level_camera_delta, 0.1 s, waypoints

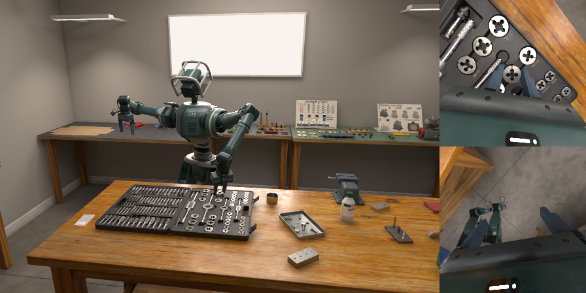R -623 516 2051, 1 100 0, -80 1 61, 110. L -5 705 1511, -12 95 30, 93 0 37, 36. Base. Camera 756, 0 29 96, 100 1 0

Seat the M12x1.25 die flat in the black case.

R500501500501500501500 L500508500500500500490 B500500500
